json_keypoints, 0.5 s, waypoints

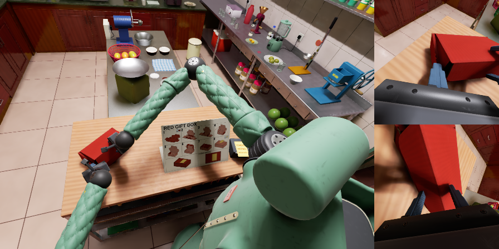R 788 -116 115, 58 -9 -81, 80 -12 58, 60. L 807 26 91, 74 -31 -60, -38 -93 1, 0. Base. Camera 257 257 1006, 21 -63 -75, -88 -45 13
{"right": {"points": [719.1, -105.3, 211.9, 756.2, -111.5, 91.2, 820.3, -121.4, 137.8]}, "left": {"points": [718.8, 62.4, 163.0, 803.4, 16.5, 90.6, 811.0, 35.0, 90.5]}, "base": [0.0, 0.0, 0.000]}

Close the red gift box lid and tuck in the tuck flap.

{"right": {"points": [749.2, -114.2, 238.6, 769.3, -115.7, 114.2, 837.4, -122.8, 149.1]}, "left": {"points": [718.5, 61.4, 152.2, 802.1, 16.1, 78.3, 809.7, 34.6, 78.3]}, "base": [0.0, 0.0, -0.001]}
